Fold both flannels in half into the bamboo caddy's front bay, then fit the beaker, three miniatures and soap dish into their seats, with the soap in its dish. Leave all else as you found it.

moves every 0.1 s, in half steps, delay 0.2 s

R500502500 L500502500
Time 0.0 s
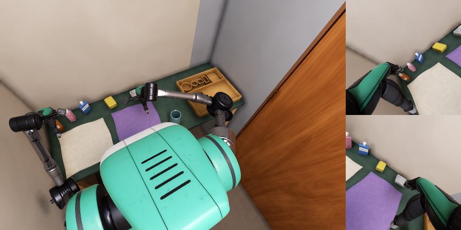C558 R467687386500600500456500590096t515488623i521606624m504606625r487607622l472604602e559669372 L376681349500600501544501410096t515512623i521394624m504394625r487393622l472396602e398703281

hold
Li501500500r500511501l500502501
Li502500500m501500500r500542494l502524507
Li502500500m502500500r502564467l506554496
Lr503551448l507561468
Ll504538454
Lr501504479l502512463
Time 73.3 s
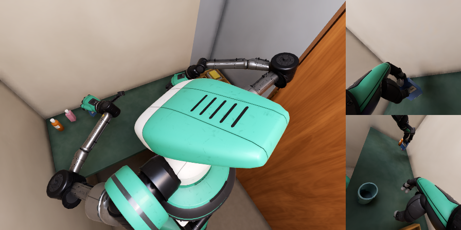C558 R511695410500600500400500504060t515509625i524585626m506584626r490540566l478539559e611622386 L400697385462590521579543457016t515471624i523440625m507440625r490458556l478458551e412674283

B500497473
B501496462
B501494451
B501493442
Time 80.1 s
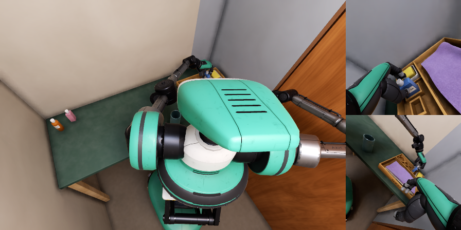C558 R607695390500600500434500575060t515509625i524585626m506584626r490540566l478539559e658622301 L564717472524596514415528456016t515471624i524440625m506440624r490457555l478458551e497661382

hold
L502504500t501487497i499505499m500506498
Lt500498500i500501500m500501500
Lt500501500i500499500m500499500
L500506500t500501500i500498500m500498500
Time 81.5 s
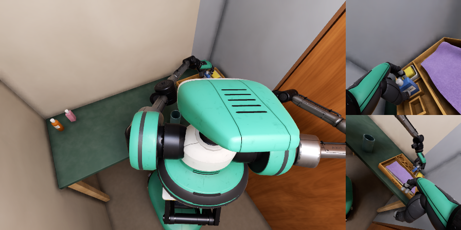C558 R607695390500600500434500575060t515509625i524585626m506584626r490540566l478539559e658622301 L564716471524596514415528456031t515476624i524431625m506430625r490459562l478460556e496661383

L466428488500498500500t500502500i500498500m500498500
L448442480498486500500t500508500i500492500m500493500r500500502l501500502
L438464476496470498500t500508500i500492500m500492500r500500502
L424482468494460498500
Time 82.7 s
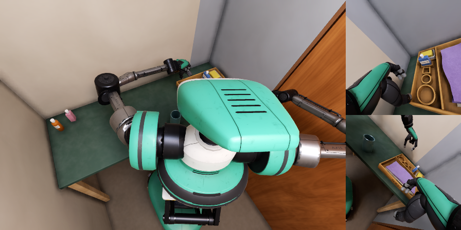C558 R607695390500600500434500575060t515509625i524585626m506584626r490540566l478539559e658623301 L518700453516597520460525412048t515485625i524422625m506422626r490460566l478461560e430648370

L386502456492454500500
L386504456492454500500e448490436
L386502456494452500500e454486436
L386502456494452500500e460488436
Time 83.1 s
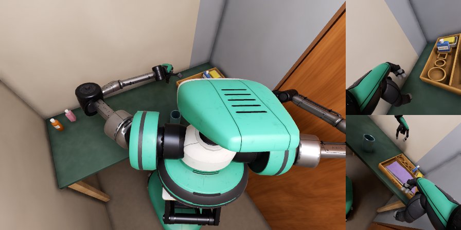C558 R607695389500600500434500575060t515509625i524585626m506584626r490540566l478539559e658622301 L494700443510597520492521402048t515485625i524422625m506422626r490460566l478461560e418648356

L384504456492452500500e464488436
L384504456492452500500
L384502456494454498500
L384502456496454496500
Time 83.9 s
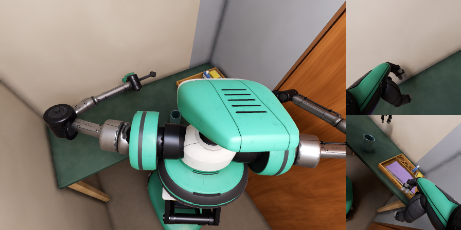C558 R607695389500600500434500575060t515509625i524585626m506584626r490540566l478539559e658623301 L446700423502598519557514419048t515485625i524422625m506422626r490460566l478461560e405643326

L386502456500454496500
L386502454500452496500
L386502454500452496500
L386502454500454496500e502496456
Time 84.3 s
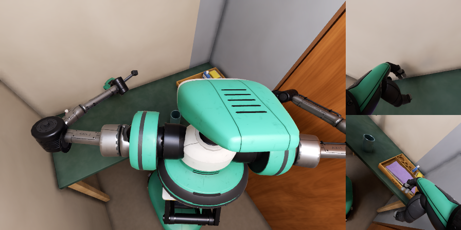C558 R607695389500600500434500575060t515509625i524585626m506584626r490540566l478539559e658623301 L422700414500598519581511443048t515485625i524422625m506422626r490460566l478461560e404640313

L386502454500454494500e504498462
L386502456500454494500e502500466
L386504456500454496500
L386502456502454496500
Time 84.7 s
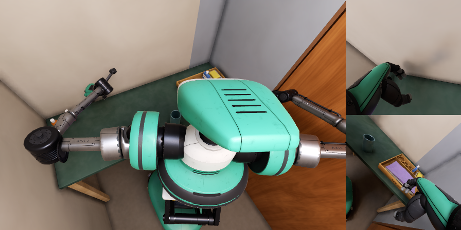C558 R607695389500600500434500575060t515509625i524585626m506584626r490540566l478539559e658622301 L398700404498598519596507473048t515485625i524422625m506422626r490460566l478461560e405640304

L386506452500452496500
L392502456500454496500
L402506462500458496500
L424516472500468498500
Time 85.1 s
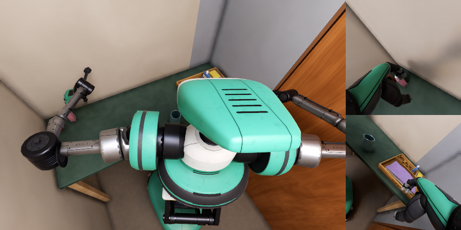C558 R607695389500600500434500575060t515509625i524585626m506584626r490540566l478539559e658622301 L374701394495598519600503507048t515485625i524422625m506422626r490460566l478461560e405639302

L458528484500482500500
L484528492
L496516498
L500506500
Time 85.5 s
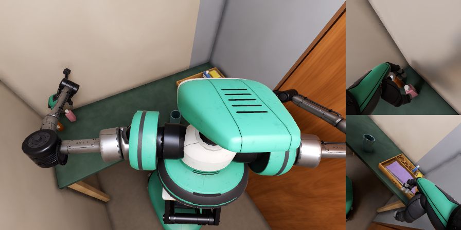C558 R606695389500600500434500575060t515509625i524585626m506584626r490540566l478539559e658622301 L360704389494598518596501526048t515485625i524422625m506422626r490460566l478461560e405639305

hold
hold
L502514498
L504526496502500498500
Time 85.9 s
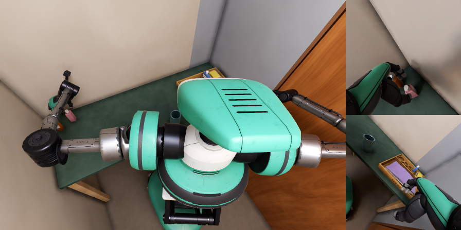C558 R607695389500600500434500575060t515509625i524585626m506584626r490540566l478539559e658622301 L360705388494598518596501526048t515485625i524422625m506422626r490460566l478461560e405639305

L504540496
L502546496t500496500i500503500m500503500
L500544498t500494500i500505500m500506500e498512508
L500534498i500505500e500510506
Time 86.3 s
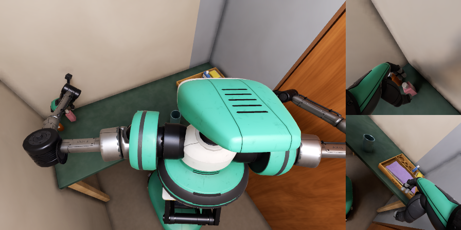C558 R607695389500600500434500575060t515509625i524585626m506584626r490540566l478539559e658622301 L361713388495598519596500526047t515484625i524423625m506422626r490460566l478461560e405640306

L500520500t500495500i500505500m500506500
Lt500495500i500505500m500506500
Li500505500m500506500
Lt500495500i500505500m500506500
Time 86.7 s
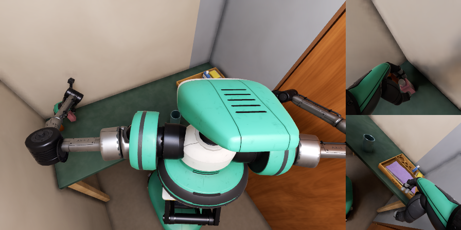C558 R607695390500600500434500575060t515509625i524585626m506584626r490540566l478539559e658622301 L361717388495598519596500526033t515477625i524429625m506430626r490460566l478461560e405641307

Lt500495500i500505500m500506500
Lt500495500i500505500m500506500
Lt500500499i500505500m500501499
Lt500493498i499502499m500503498
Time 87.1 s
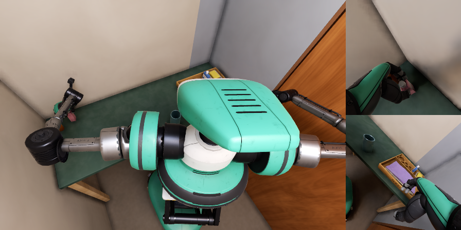C558 R607695389500600500434500575060t515509625i524585626m506584626r490540566l478539559e658622301 L361717388495598519596500526024t515474625i524435626m506435626r490460566l478461560e405641307

Lt501484496i499504498m500507497r500500498l501499498
Lt502476493i498508497m499510496r500500497
Li499510497m499511496l501499497
Lm499512495r500500497
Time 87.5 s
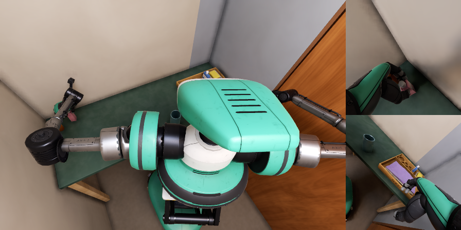C558 R607695390500600500434500575060t515509625i524585626m506584626r490540566l478539559e658622301 L361717388495598519596500526022t515472624i524435625m507435626r490460564l479460558e405641307

Lr500500497l501500498
Ll500500498
Lr500500497l500500498
L500498500
L502486500r500499497l500499498
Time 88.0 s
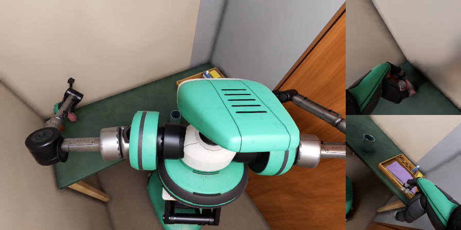C558 R607695390500600500434500575060t515509625i524585626m506584626r490540566l478539559e658622301 L361717388495598519596500526022t515472624i524435625m506436625r490460560l479460555e405641307

L508470504
L534460514500506500500
L564460526500512500500r500499498l500499498
L590474536500518500500
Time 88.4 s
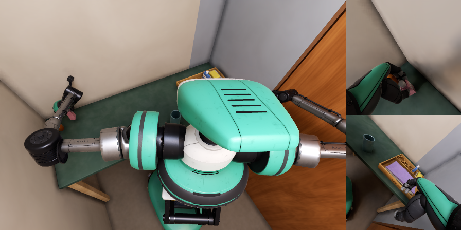C558 R606695389500600500434500575060t515509625i524585626m506584626r490540566l478539559e658622301 L364711389495598519597500525022t515472624i524435625m506436625r490459558l478459553e405640305

L604488542498522500500
L610498544498522500500r500499499
L610500544500522498500
L610500544500522498500
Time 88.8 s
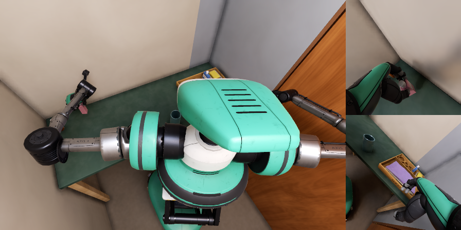C558 R607695389500600500434500575060t515509625i524585626m506584626r490540566l478539559e658622301 L384707397497598519599501511022t515472624i524435625m506436625r490458556l478458551e404640308

L608498544500522498500
L608498544498522498500
L610498544498522498500
L610498544500522500500
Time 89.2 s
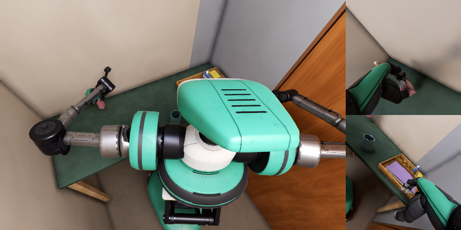C558 R607695389500600500434500575060t515509625i524585626m506584626r490540566l478539559e658622301 L408706407501598519600500495022t515472624i524435625m506436625r490457556l478458551e404642318

L608498544500524500500
L608498544500522498500
L610498544500522498500e522506578
L610498544500522498500e526502578
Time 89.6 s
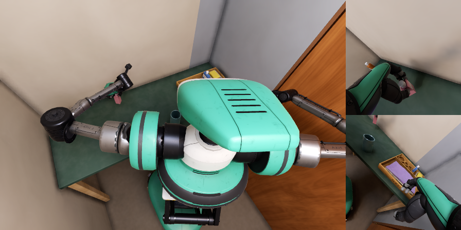C558 R607695390500600500434500575060t515509625i524585626m506584626r490540566l478539559e658622301 L431706416504598518598500479022t515472624i524435625m506436625r490457556l478458551e406645332

L608496546500522500500e534502582
L608500544500522500500e540508580
L610498544500522498500e546508578
L610498544500524498500e550504574
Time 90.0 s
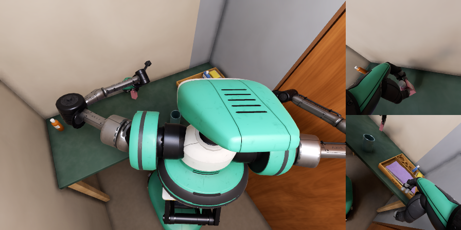C558 R607695390500600500434500575060t515509625i524585626m506584626r490540566l478539559e658622301 L454705426507598517593500463022t515472624i524435625m506436625r490457556l478458551e413646350

L608498544500524500500e554500572
L608498544500522500500
L610496544500522498500
L610496544500522498500
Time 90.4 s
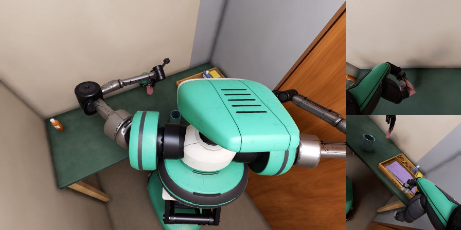C558 R607695389500600500434500575060t515509625i524585626m506584626r490540566l478539559e658623301 L477704435509598515586500448022t515472624i524435625m506436625r490457556l478458551e425647366

L608498542500522498500e576500556
L608498542502522498500e578496550
L610498544502522498500e580498544
L610498544502522500500e584500540
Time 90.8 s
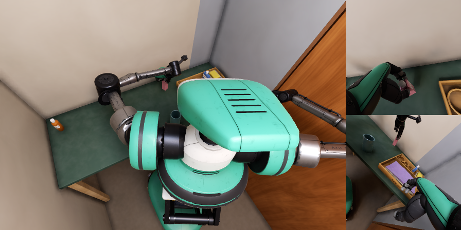C558 R607695390500600500434500575060t515509625i524585626m506584626r490540566l478539559e658622301 L500703445513598513576498435022t515472624i524435625m506436625r490457556l478458551e441648378

L608498544500522500500e588500534
L608496544500522498500e590498528
L608496544502522498500e594496522
L608498544502522498500e600498516
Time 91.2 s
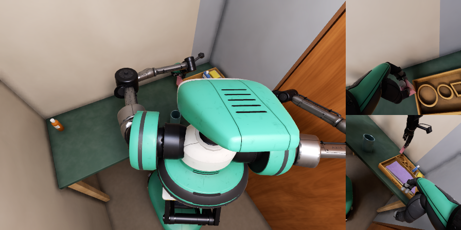C558 R607695390500600500434500575060t515509625i524585626m506584626r490540566l478539559e658622301 L523702454515598510565498424022t515472624i524435625m506436625r490457556l478458551e460648385

L608496546502522500500e606498508
L602500544502522500500e606500500
L592508538502520498500
L558520524502514498500
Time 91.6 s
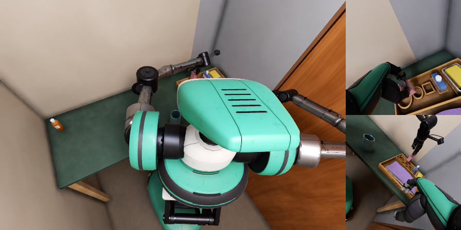C558 R607695389500600500434500575060t515509625i524585626m506584626r490540566l478539559e658622301 L546702463516599507552498415022t515472624i524435625m506436625r490457556l478458551e482648387

L526530512
L502522506
L498510502
hold
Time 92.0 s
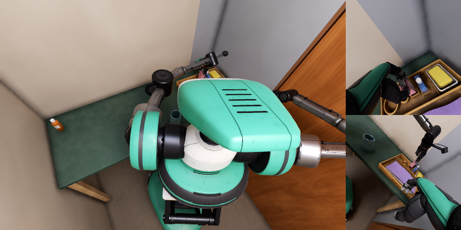C558 R607695390500600500434500575060t515509625i524585626m506584626r490540566l478539559e658622301 L555706466517598506546497411022t515472624i524435625m506436625r490457556l478458551e493651386

hold
hold
L500506500
L500510502502502498500
L502512500
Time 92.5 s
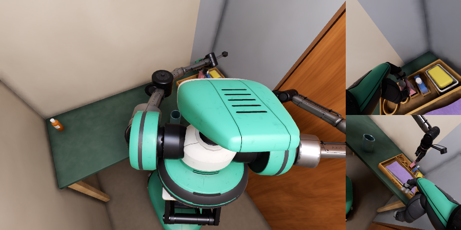C558 R607695390500600500434500575060t515509625i524585626m506584626r490540566l478539559e658622301 L554706467517598507547498412022t515472624i524435625m506436625r490457556l478458551e492651386

L500514500
L500514500
L500514500
L500512500
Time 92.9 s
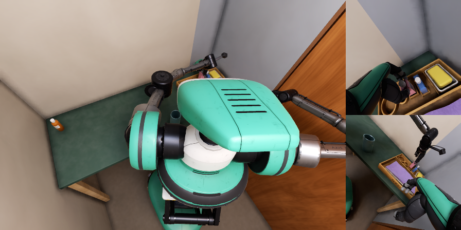C558 R607695390500600500434500575060t515509625i524585626m506584626r490540566l478539559e658622301 L554709467518598507546498411022t515472624i524435625m506436625r490457556l478458551e492652386

L500512500
L500512500
L500514500
L500514500
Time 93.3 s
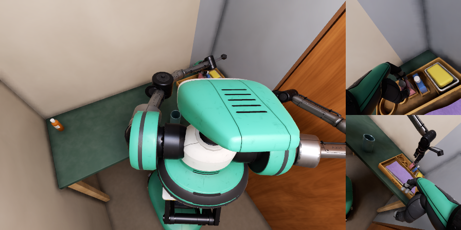C558 R607695390500600500434500575060t515509625i524585626m506584626r490540566l478539559e658622301 L555711467518598507546498411022t515472624i524435625m506436625r490457556l478458551e493654385

L500514498
L500514498
L500514500
L500512500
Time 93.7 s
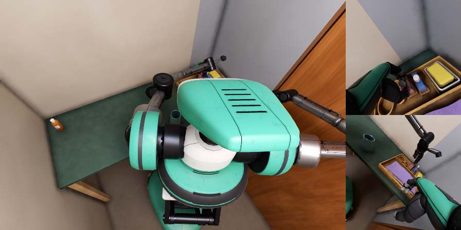C558 R607695390500600500434500575060t515509625i524585626m506584626r490540566l478539559e658622301 L555714467518598507546498411022t515472624i524435625m506436625r490457556l478458551e493655385

L500510500
hold
L500502500
hold
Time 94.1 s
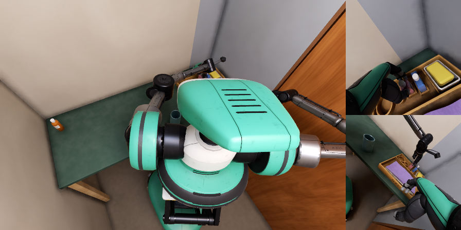C558 R607695389500600500434500575060t515509625i524585626m506584626r490540566l478539559e658622301 L555715467518598508546498411022t515472624i524435625m506436625r490457556l478458551e494655385

hold
hold
hold
hold
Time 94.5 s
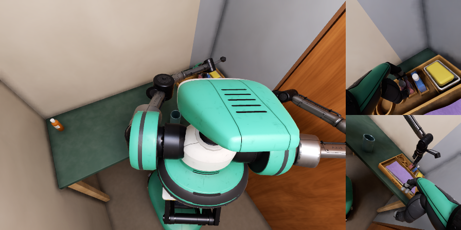C558 R607695389500600500434500575060t515509625i524585626m506584626r490540566l478539559e658622301 L555715467518598507546498411024t515473625i524435625m507435626r490457556l478458551e494655385

L500504500t501486496i499507498m500507497
Lt500497500i500502500m500502500
Lt500501500i500499500m500499500
Lt500501500i500498500m500499500
Lt500501500i500498500m500498500
L500504500t500502500i500497500m500498500
Lt500507500i500494500m500492500r500501502l500501501
Li500494500r500503503l500500503
Lt500504500r500502506l500501504
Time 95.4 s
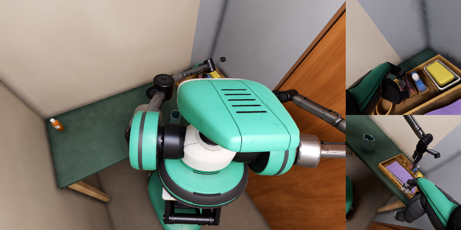C558 R607695390500600500434500575060t515509625i524585626m506584626r490540566l478539559e658622301 L555715467518598507546498411028t515475625i524432625m507433626r490457556l478458551e494656385

Lr500501504
L498498500r500500503l501502504
L498482500r500500502
L490464496t500502500i499497500m500498500r500500502l501501503
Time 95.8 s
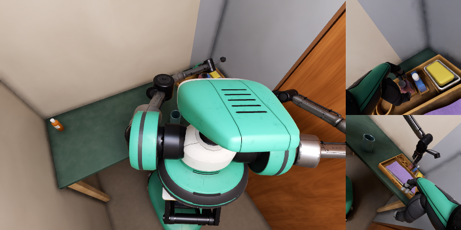C558 R607695390500600500434500575060t515509625i524585626m506584626r490540566l478539559e658622301 L555715467518598507546498411040t515481625i524427625m507426626r490460561l478459555e493655385

L464450482498496500500t500508500i499492500m500492500r500500502
L430448470498492502500t500507500i500492500r500500502l500500502
L402464458498490502500r500500502e382476508
L386486450496488502500e378484498
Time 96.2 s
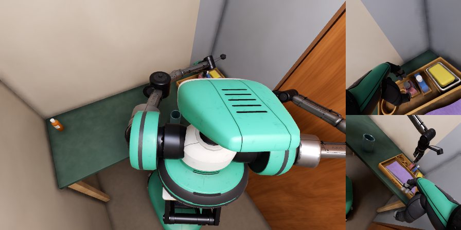C558 R607695390500600500434500575060t515509625i524585626m506584626r490540566l478539559e658622301 L550707464518598507548498412049t515485625i523422625m507421626r490460564l479461559e482652387

L380500446496486502500e380490486
L382502446496486504500e386492476
L382500446496488504500e392492468
L380500446494488504500e394492458
